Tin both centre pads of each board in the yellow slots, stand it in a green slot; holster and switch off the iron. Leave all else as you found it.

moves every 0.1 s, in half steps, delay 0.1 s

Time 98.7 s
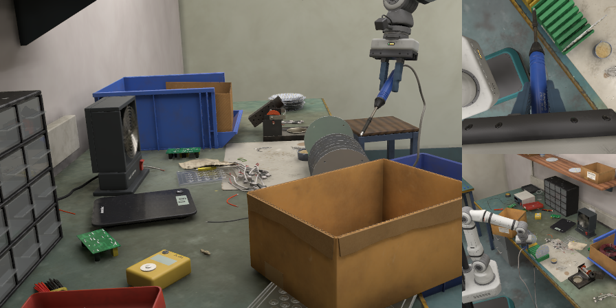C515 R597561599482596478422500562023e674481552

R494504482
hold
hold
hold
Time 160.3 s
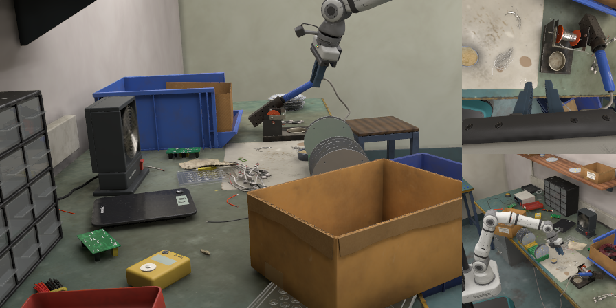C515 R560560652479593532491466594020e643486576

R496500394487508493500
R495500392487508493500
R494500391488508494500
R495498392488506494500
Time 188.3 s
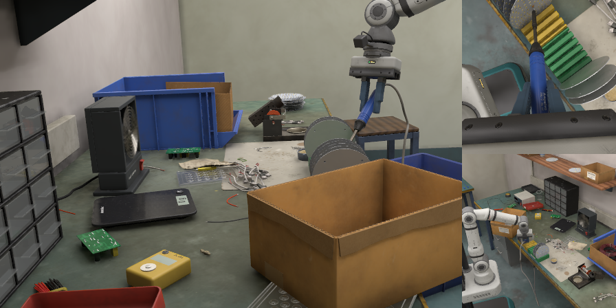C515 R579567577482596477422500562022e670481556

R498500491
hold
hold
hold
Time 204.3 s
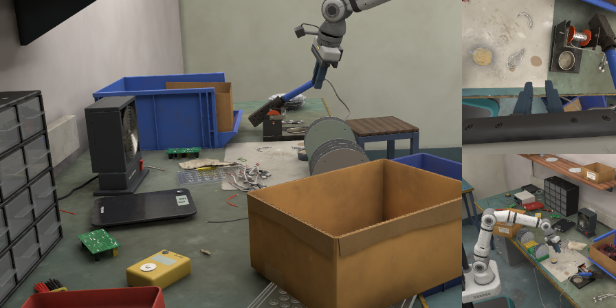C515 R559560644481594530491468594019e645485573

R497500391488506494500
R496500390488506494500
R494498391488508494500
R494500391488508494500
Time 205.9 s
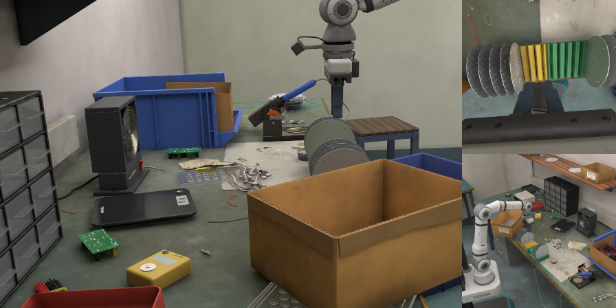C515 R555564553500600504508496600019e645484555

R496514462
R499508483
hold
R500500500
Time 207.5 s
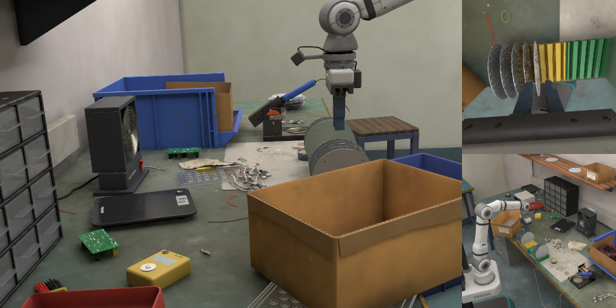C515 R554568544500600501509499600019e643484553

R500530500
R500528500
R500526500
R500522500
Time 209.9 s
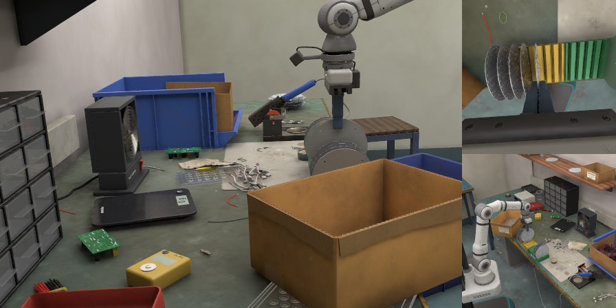C515 R554566549500600501509499600001e644484555

R510496601
R509498609
R509498609
R509498599
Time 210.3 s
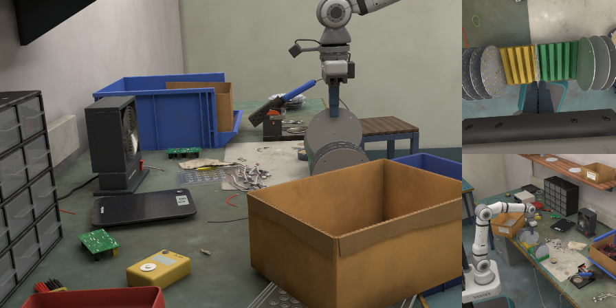C515 R556565571500600501509499600001e645484560

R509502584
R506510556
R502518529
R500514510
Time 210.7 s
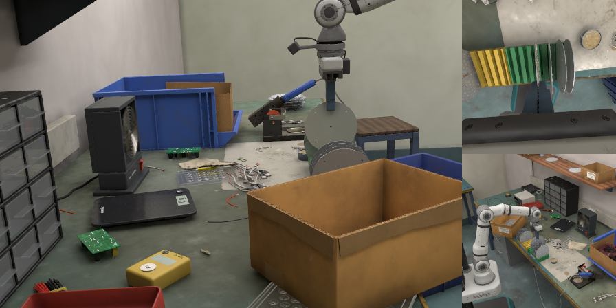C515 R557566586500600501509499600001e644484563

hold
hold
hold
R500500500
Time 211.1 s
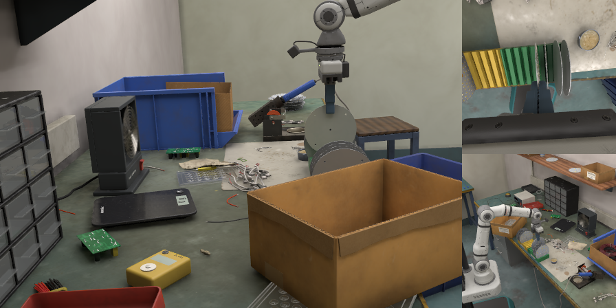C515 R557568587500600501509499600001e644484563

hold
hold
hold
hold
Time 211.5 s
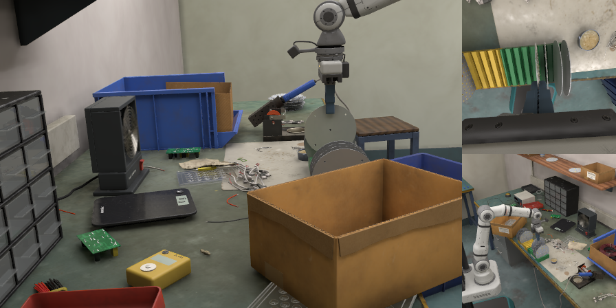C515 R557568587500600501509499600001e644484563

hold
hold
hold
R502508499
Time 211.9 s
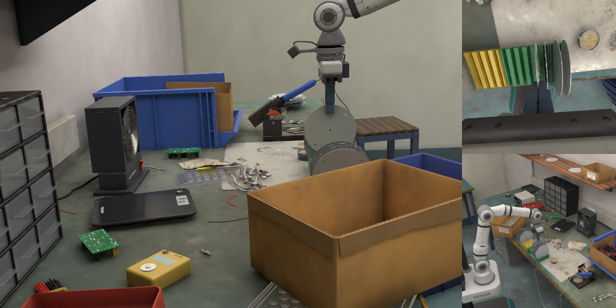C515 R557568587500600501509499600001e644484563

R502518499
R502526499
R500530500
R501530502
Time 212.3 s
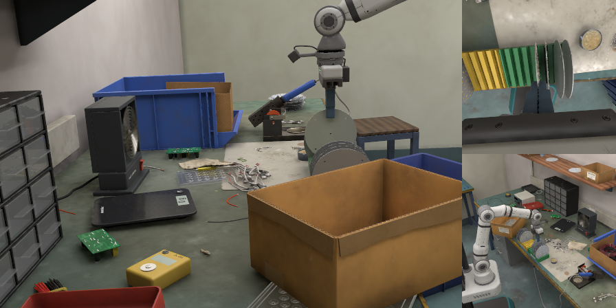C515 R558571587500600501509499600001e643484563

R501526502
R502518499
R500514500
hold
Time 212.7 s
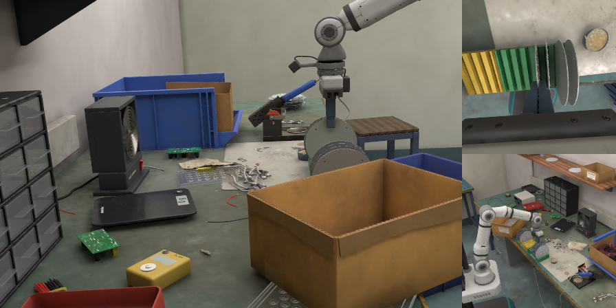C515 R558577587500600501509499600001e641485564

R500502500500500500513
hold
hold
hold
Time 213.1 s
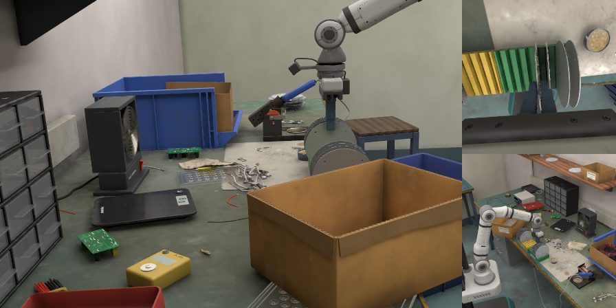C515 R558578587500600501509499600010e641485564

hold
hold
hold
hold
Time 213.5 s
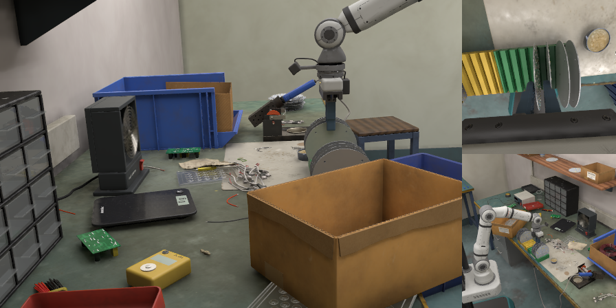C515 R558578587500600501509499600014e641485564

hold
R500484500
R501466502
R502446506
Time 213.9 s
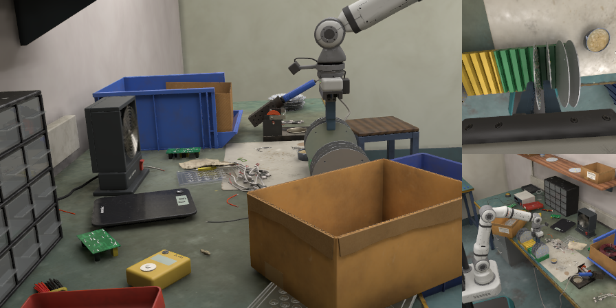C515 R558577587500600501509499600014e641485564

R501434514501498502528
R500438543505496504500
R503456573510494503500
R503478596512492506500
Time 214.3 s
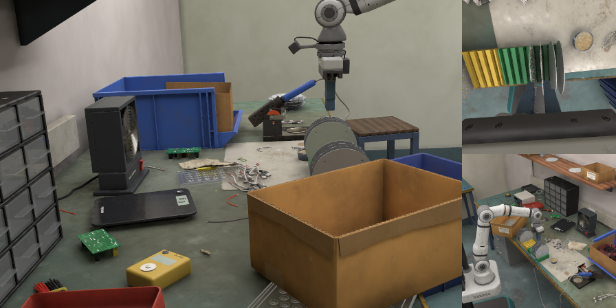C515 R558564591499600503508497600014e645484564

R504492606513492507500
R504498610513492507500
R504500610515490506500
R506500609515490506500
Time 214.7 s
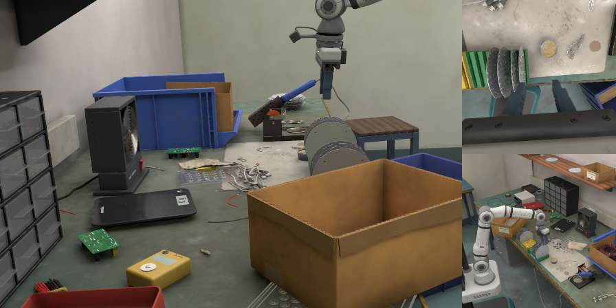C515 R559561616493599513501487599042e644485569

R505498608516490508500
R503498609515490509500
R503498609515490509500
R504496610516492508500
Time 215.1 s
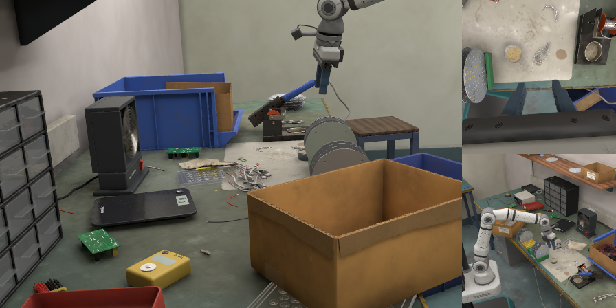C515 R560561636487597521496478598042e643486574

R503498609515492506500
R503498609513490507500
R503498609513490507500
R505496608516492508500
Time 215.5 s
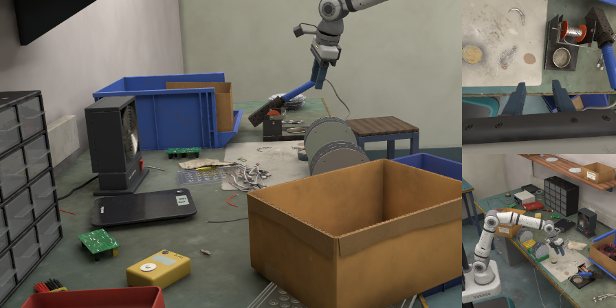C515 R561561663479593530490467594042e639489584

R503498609516492508500
R503498609515490509500
R504498606513490507500
R505496595513492507500
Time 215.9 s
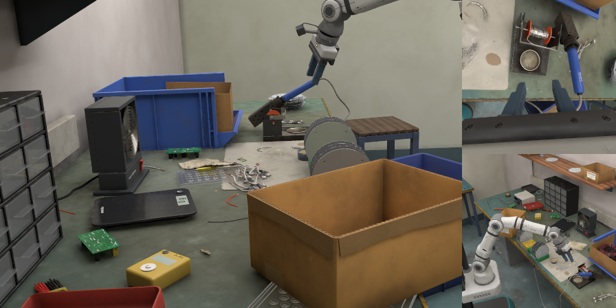C515 R562560683473589537486458590042e638493592

R502498582512494506500
R502498559508496504500
R501498540507498502500
R500496520504498502500
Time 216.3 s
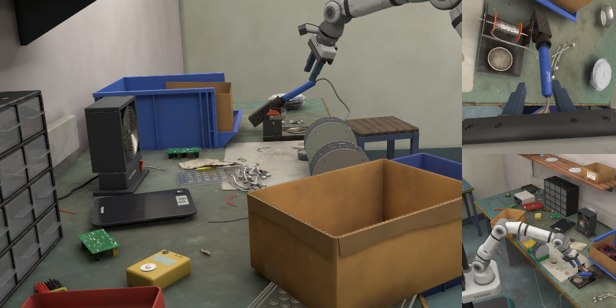C515 R562560701468585542483451586042e636498602

hold
hold
hold
hold
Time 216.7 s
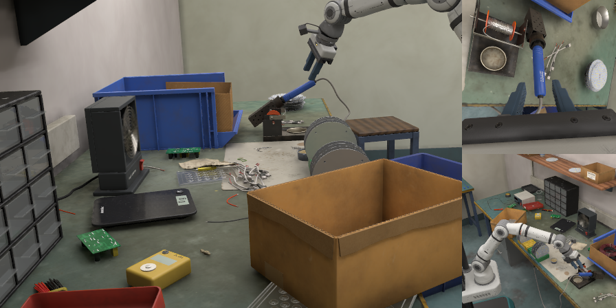C515 R562559704466584543483449585042e635499603

hold
hold
hold
hold
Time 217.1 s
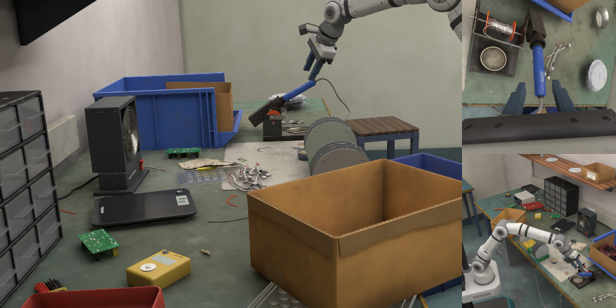C515 R562559703466584543483449585042e635499603

hold
hold
hold
hold
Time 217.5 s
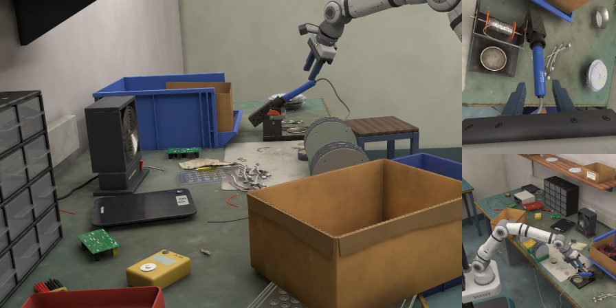C515 R562559703466584543483449585042e635499603

hold
hold
hold
hold
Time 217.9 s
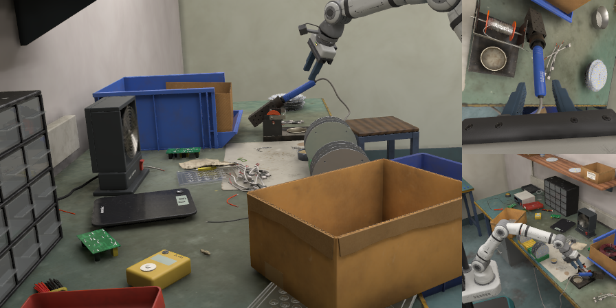C515 R562559703466584543483449585042e635499603

hold
R495510504
R490522510
R485534517
